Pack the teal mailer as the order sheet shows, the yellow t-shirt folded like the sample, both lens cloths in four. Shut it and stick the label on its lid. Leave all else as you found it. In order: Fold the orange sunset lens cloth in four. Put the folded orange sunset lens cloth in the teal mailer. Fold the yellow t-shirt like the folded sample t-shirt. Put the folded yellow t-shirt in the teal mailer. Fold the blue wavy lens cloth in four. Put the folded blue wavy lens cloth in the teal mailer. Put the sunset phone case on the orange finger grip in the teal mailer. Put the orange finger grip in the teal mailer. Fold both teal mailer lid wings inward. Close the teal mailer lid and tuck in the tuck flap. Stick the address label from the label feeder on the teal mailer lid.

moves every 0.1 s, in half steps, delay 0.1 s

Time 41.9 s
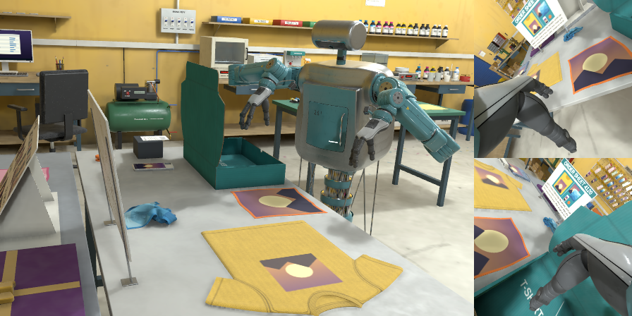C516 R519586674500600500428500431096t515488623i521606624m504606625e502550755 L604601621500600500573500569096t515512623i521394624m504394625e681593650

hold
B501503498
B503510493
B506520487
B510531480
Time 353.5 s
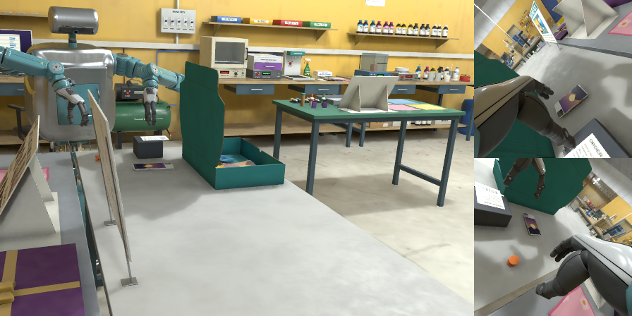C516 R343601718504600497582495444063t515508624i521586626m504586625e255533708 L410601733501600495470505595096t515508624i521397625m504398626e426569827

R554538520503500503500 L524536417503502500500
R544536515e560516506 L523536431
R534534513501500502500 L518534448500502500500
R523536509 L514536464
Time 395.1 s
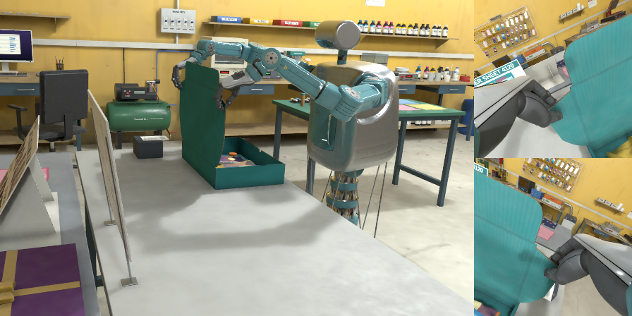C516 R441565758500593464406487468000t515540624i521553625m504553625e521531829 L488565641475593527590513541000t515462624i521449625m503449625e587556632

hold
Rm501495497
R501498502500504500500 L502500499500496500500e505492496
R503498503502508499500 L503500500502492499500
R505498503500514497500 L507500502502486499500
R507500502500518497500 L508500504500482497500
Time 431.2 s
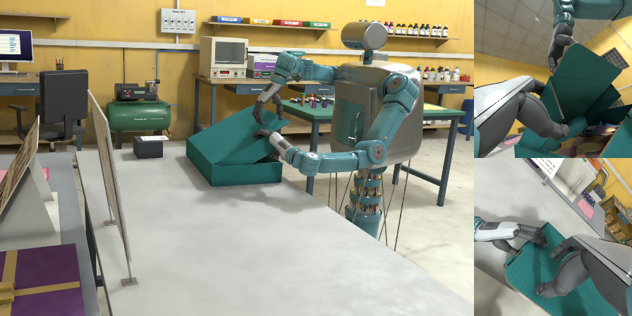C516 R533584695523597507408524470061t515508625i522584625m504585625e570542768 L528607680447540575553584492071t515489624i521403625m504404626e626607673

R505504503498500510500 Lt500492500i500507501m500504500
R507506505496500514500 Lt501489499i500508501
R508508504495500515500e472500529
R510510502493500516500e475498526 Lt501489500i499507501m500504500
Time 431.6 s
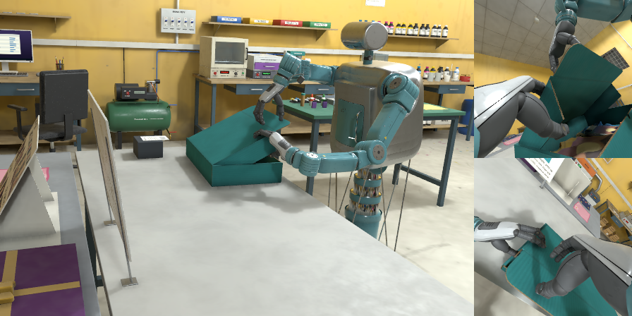C516 R534585696516599505406516470061t516509625i522584625m504585625e566543772 L528608680447540575553584493068t515488624i521405626m504405625e626607673

R510512502493500519500t499501499
R508514504494500521500 Lt501490500
R508514504494500521500t499500500 Lm500503500
R507516502494500521500
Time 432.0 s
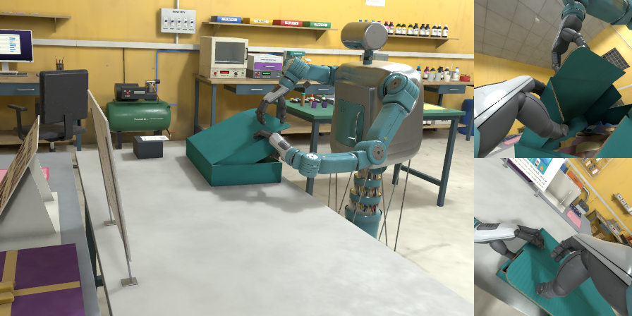C516 R535586696503600501405503469061t515509624i522584625m504585625e561543777 L528608680447539575553585493068t514489624i521406626m504406626e626608673

R507518502493500519500
R504518502493500519500t499502500
R504520502493500522500 Lt505488499i500505500
R501522502494500524500t500504500e494522505
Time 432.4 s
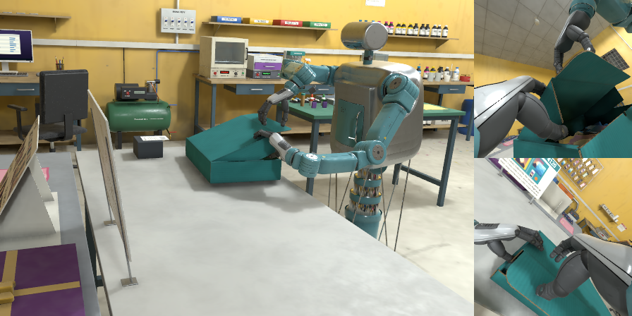C516 R536588696489599496405489469063t514506624i522584625m504585625e559544780 L528608680447539575552585493068t512489624i521407626m504406626e625607673

R498522501494500524500t501505501e494536502 Lt507488500i500504500
R498522501493502522500t501506501e496536501
R496522501493502522500t501507501e497528503 Lt508488500
R494520500494500521500t502508500e498524501
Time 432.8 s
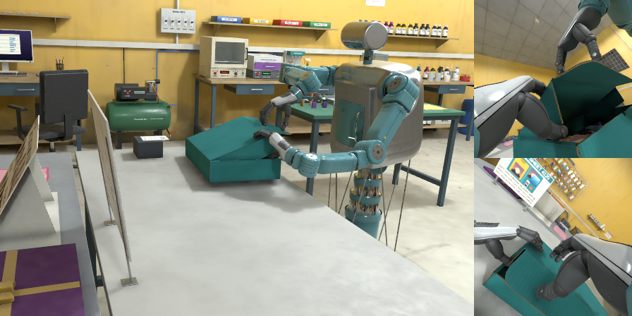C516 R537590696475596491408474470065t514505624i522584625m504585625e558549780 L527608680447539575552585493068t512489624i521407626m504406626e625607673

R494516500496500520500t502509500e500524500
R493514501496502514500t501510500e500524500 Li499504501
R493512501498502510500e500518500
Rt501510500 Lm500503500
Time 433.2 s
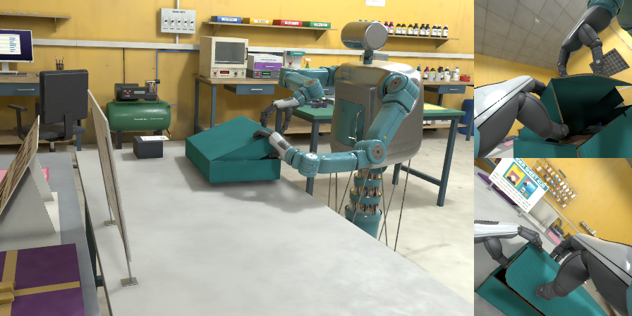C516 R536592696465593488412463471063t515506624i522584625m504585625e558553781 L527608680447539575552585493067t514488624i521407626m504406626e625607673

R494506500500500506500
Rt501509500
hold
hold
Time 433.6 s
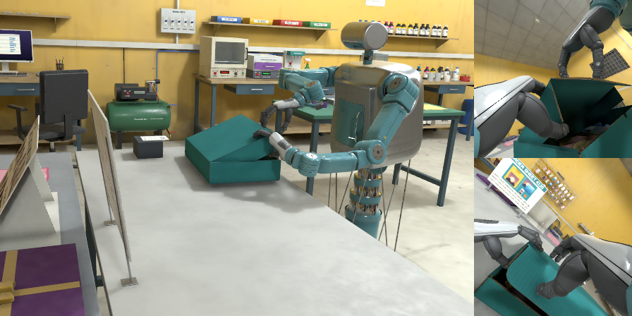C516 R536593696463592488412461471061t515508624i522584625m504585625e558554781 L527607680447539575552585493067t515488624i520406626m503406626e625607673

hold
hold
hold
R493508501500502506500
R492512499498502507500e502520499 L504502502t503490500
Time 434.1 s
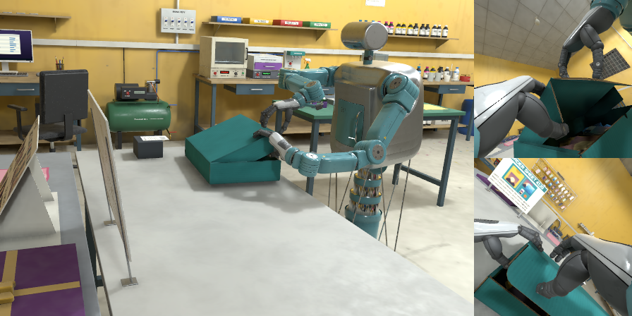C516 R536593696463592488413461471060t515509624i522584625m504585625e558554781 L527607680447539575552585493067t515488624i520406626m503406626e625607673

R489514499496502511500t500508500e501528502
R489516499496500511500e501528502 L504502502
R487518498496500514500e503526500
R487518498496502514500e504528499 L504504502
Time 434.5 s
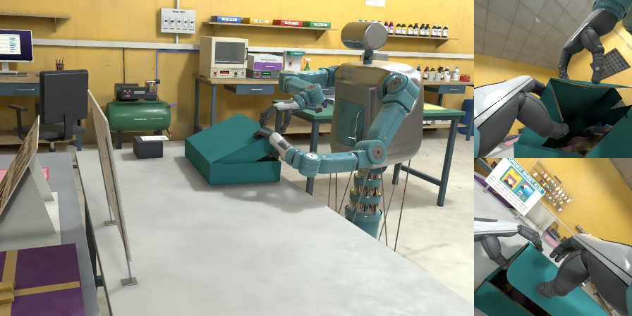C516 R535594696459590486414456472060t515510624i522584625m504585625e558557781 L527607680447539575552585493067t515487624i519406626m503405626e625607673

R485518497496502511500t500506500e504526499 L504506502
R485516497e503524500
R482516497500500506500e503524500 L504504505i502506500
R480514496e504522499 L504504502
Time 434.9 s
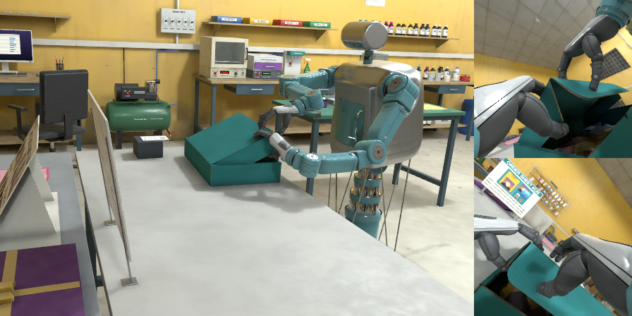C516 R533597695454587484417451473059t514511624i522584625m504585625e559562781 L528608680447539575553585493067t515487624i519405626m503405626e626607673

R480514496501502502500t502505500e506520498 L504504502
R480514496500502500500e504518499 L504506502
R479514497500500497500t502504500 Lt502491499i501507501
R479514497500500497500t502503501 L505506503
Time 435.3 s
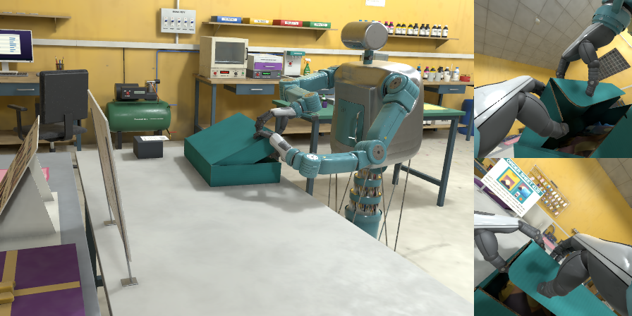C516 R531599694454587485417451473059t514511624i522584625m504585625e560566780 L528608680447539575553585493067t515487624i520405625m503405626e626607673

R480512496502502499500
R483510496502502499500t502504501
R485508497502500499500 L504504502
R487508498502500499500
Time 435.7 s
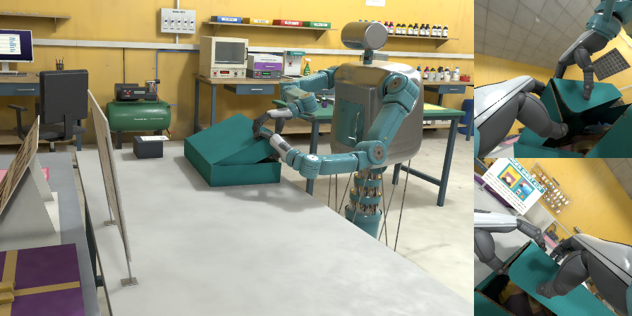C516 R528600693456589486416454473061t514509625i522584625m504585625e560566780 L528609680447539575553585493067t514487624i521405625m503405626e626608673

R489508499500502500500
Rt503506500
hold
hold
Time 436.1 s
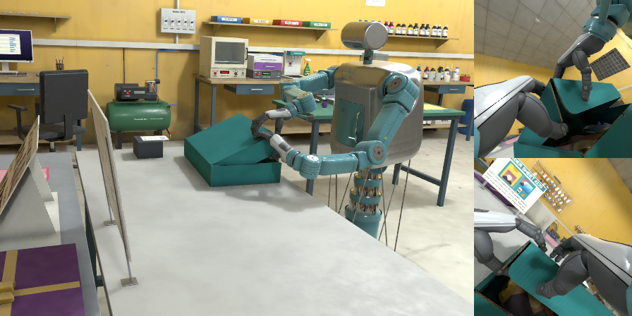C516 R527601693458590486415455472061t515508625i522584625m504585625e560567780 L528609680447539575553585493067t514487624i521405625m503405626e626608674

hold
R496504501t501500500i500495500m500495500
Rt501498500
R496506501m500495500
R498506501t501505500i500499500m500501500
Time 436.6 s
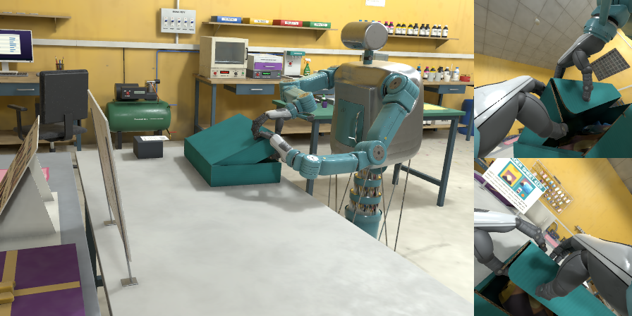C516 R527601693457589486415455472061t515506624i522582625m504582625e560567780 L528609680447539575552585493067t514487624i521405625m503405626e626608674

Rt501511500i499498500m500501500
R498506501
Rm500499500
Rt501508500i500496500m500498500
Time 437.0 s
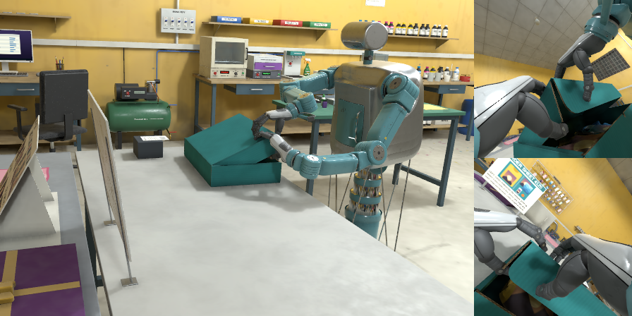C516 R528601693457589486415455473061t514507624i521582625m504583625e560567780 L528609680447539575552585493067t514487624i521405625m503405626e626608674

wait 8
L501500502t502495500i500503501m500502500
Lt499500500i500501500m500501500
L500500500t500501500i500499500m500499500
L498498501t500501500i500498500m500498500
Lt501501500i500497500m500497500
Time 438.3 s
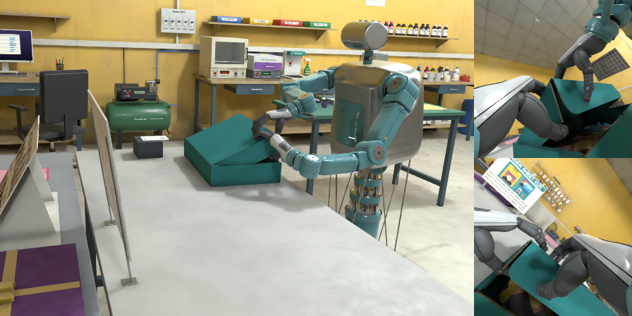C516 R528601693457589486415455473061t514507624i521582625m504583625e560567780 L528609680447539575553585493070t513490624i521405625m503405626e626608673

L499500498t501501500i500497500m500496500
Lt502509501i500496500m500496500
Lt503513501i500499500m501498500
Lt503513500i500502500m501501500
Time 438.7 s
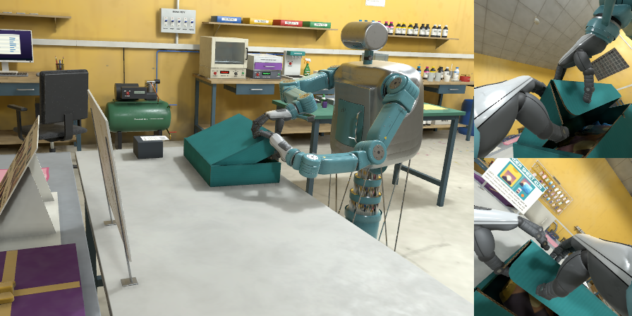C516 R527602693457589486415455473061t514507624i521583626m504583625e560567780 L528609680447540575553585493079t513494624i521400625m503400626e626607673

Lt501505500i500504500m501503500
Lt500499500i500503500m500504500
hold
hold
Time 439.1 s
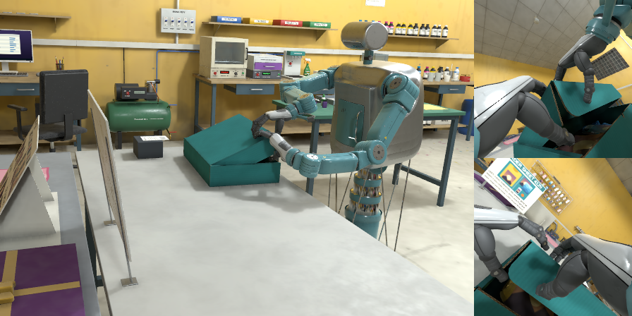C516 R527602693457589486415455473061t515507624i521583626m504583625e560567780 L528609680447540575553584492087t516504625i521403626m504402626e626607673

hold
hold
L505500493
L510498487
L514496480
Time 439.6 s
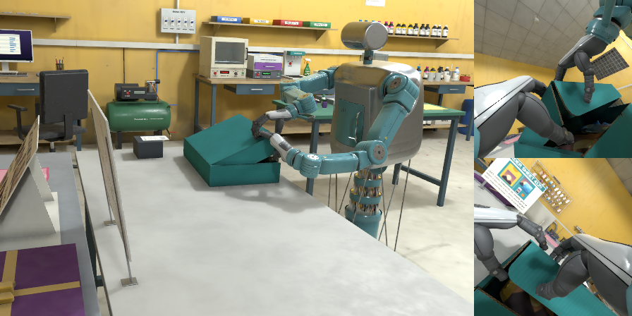C516 R527602693457589486415455473061t515507624i521583626m504583625e560567780 L529609679447540575553584492084t516503625i521404626m504404626e626607673

L517496477
L519494476
L519492476
L520486475
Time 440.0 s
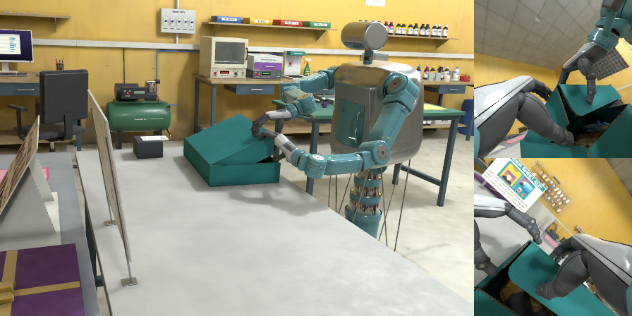C516 R527602693457589486415455473061t515507624i521583626m504583625e560567780 L532608675447540575553584492084t516503625i521404626m504404626e628607670

L520482475
L519480476
L516482481
L508490491
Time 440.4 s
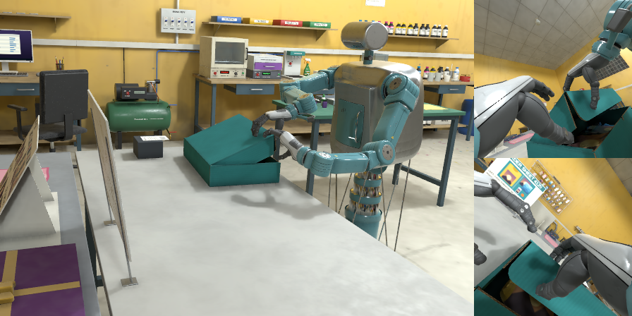C516 R527602693457589486415455473061t515507624i521583626m504583625e560567780 L536604669447540575553584492084t516503625i521404626m504404626e631606667

hold
L500500500
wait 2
R500506500500500503500
R501510502498500504500
R501514502498500504500
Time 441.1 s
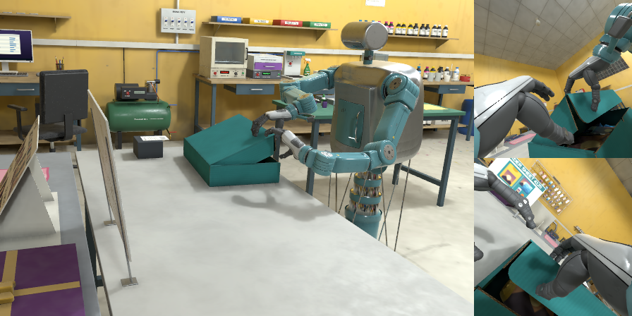C516 R527602693456589486415454473061t515507624i521583626m504583625e560567780 L537603669447540575553584492084t516503625i521404626m504404626e632606666

R501516502498500507500
R503518500496500508500
R503520500496500508500e505522503
R503518500498500507500e507526502
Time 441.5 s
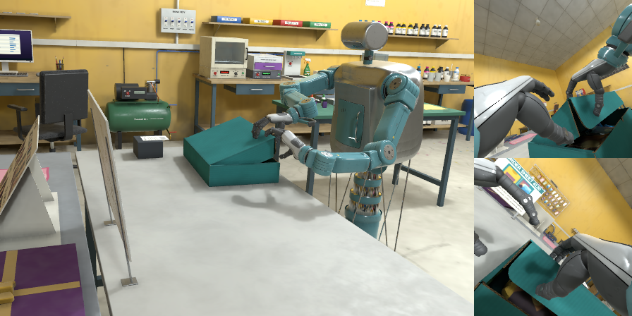C516 R528605694452586485418450474061t515507624i521583626m504583625e560570780 L537603669447540575553584492084t516503625i521404626m504404626e632606666

R504518502498500507500e507526502
R503514500
R501510502498500504500
R500506500
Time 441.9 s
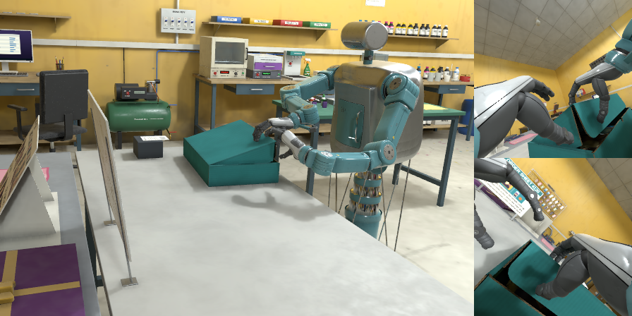C516 R529608694448584483420446474061t515507624i521583626m504583625e562574781 L537603669447540575553584492084t516503625i521404626m504404626e632606666

hold
hold
hold
R500506500500500503500
R500510500e505518503
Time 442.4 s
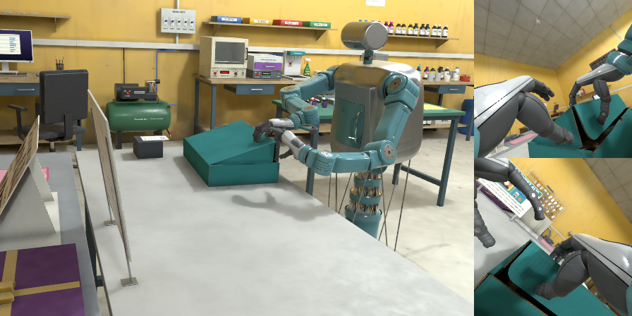C516 R529608694447583483421445475061t515507624i521583626m504583625e562575781 L537603669447540575553584492084t516503625i521404626m504404626e632606666

R501514502498500504500e508526504
R501516502498500507500e508524504
R501516502498500507500
R500512500498500504500
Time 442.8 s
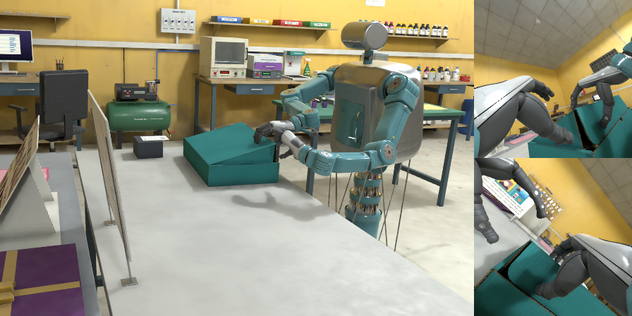C516 R529611694445581482423442475061t515507624i521583626m504583625e563579781 L537603669447540575553584492084t516503625i521404626m504404626e632606666

hold
hold
hold
R501500502504500492500t500504500i500498500m500499500
